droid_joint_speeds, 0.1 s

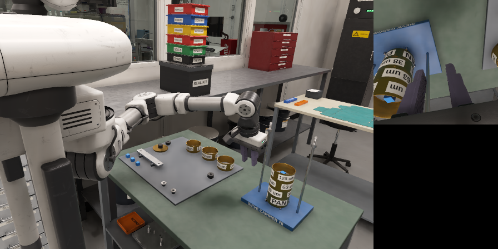R joints -34 91 80 109 100 94 111, 739 -164 1007, 26 -2 -96, 8 100 0, 28. Torso joints 666. Base. Camera 8 -515 1440, 69 62 -37, 68 -73 4

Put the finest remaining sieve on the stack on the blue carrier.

[-0.39, -0.06, 0.06, -0.20, 0.04, -0.17, 0.57, 0.74, 0.000, 0.000, 0.000, 0.00]
